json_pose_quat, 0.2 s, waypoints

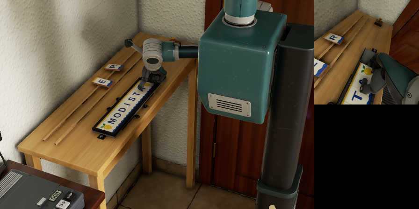R 487 -392 10, 30 17 -94, -4 -98 -19, 26, tips 16 18 107, 16 75 109, 6 44 66, -10 42 59, -22 41 53. Base. Camera -217 1095 1082, 33 -75 -58, -92 -39 -2
{"arm": {"position": [0.487, -0.392, 0.010], "rotation": [0.093, -0.983, 0.034, -0.151], "gripper": 0.026, "thumb": [0.016, 0.018, 0.107], "index": [0.016, 0.075, 0.109], "middle": [0.006, 0.044, 0.066], "ring": [-0.010, 0.042, 0.059], "little": [-0.022, 0.041, 0.053]}, "base": [0.000, 0.000, 0.000]}

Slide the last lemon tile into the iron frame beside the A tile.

{"arm": {"position": [0.488, -0.387, 0.009], "rotation": [0.093, -0.984, 0.033, -0.151], "index": [0.017, 0.073, 0.108], "middle": [0.006, 0.044, 0.065], "ring": [-0.010, 0.042, 0.058], "little": [-0.021, 0.042, 0.052]}, "base": [0.000, -0.001, 0.000]}
